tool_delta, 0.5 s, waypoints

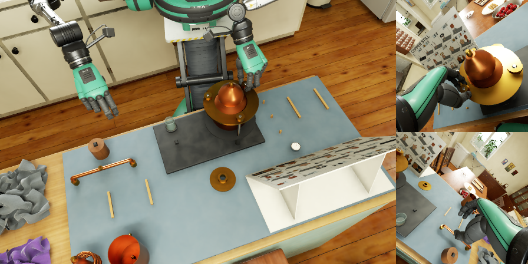R -299 674 498, 6 99 -13, 46 -15 -88, 37, tips 15 21 124, 24 73 125, 6 72 125, -10 40 66, -21 39 59. L 108 740 625, 0 100 1, -46 0 89, 13, tips 25 -34 124, 25 -65 125, 5 -57 123, -10 -40 59, -21 -40 54. Base. Camera 929, -6 85 52, 100 7 0

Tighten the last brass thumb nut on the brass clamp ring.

R498500502500500500500t500500500i500500501m501500500r500500500l500500500 L504498499501500533506t496503500i500497500m499495501r500500501l500501500 B500500499
